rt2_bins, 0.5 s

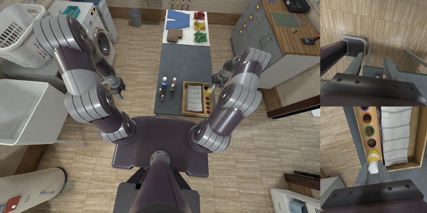R 489 -371 980, -1 0 -100, 0 100 0, 27. L 325 302 1052, 0 0 -100, 100 -1 0, 60. Base. Camera -1 5 1712, 36 3 -93, 9 -100 0

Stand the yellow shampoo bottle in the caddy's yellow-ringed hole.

0 128 128 115 128 128 128 189 128 128 128 128 128 128 91 128 128 128
